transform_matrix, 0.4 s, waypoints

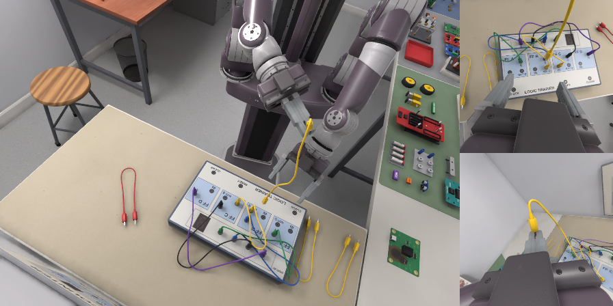R 489 -6 426, 73 63 -25, 50 -76 -42, 3. L 483 33 177, 49 -31 -82, -53 -85 0, 90. Base. Camera 844 -139 806, -56 -1 -83, -20 97 12
right matrix: 0.455 0.505 0.734 0.489 -0.177 -0.757 0.630 -0.006 0.873 -0.416 -0.255 0.426; gripper: 0.003
left matrix: 0.691 -0.531 0.491 0.483 -0.433 -0.848 -0.307 0.033 0.579 -0.001 -0.815 0.177; gripper: 0.090
base: 0.000 0.000 0.000

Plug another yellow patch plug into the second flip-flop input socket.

right gripper: 0.000
left matrix: 0.691 -0.531 0.491 0.483 -0.433 -0.848 -0.306 0.034 0.579 -0.001 -0.815 0.176
